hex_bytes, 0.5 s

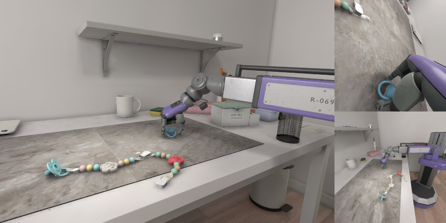R 17 233 743, -5 97 26, -99 -1 -15, 30, tips 16 10 122, 15 76 123, 7 34 75, -8 29 68, -17 30 60. Camera 255, 0 20 98, 100 -2 0

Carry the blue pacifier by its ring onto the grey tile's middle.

7747E05A27FF7EE8005BA7F773B8018078DE7DB7F48138767FF8178517F381C876
